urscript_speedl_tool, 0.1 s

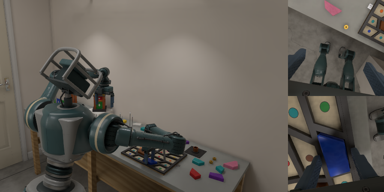R 64 739 1201, 0 100 -1, -63 -1 -78, 56. L -243 429 1344, 0 100 0, 90 0 -44, 110. Base. Camera 764, 1 26 97, 100 -4 0

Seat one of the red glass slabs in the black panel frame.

speedl(in_tool([0.006, -0.003, -0.037, 0.00, 0.00, 0.00]), a=5) # right
rq_move(124) # right
speedl(in_tool([0.000, 0.000, 0.000, 0.00, 0.00, 0.00]), a=5) # left
rq_move(0) # left
set_base([0.000, 0.000, 0.00])
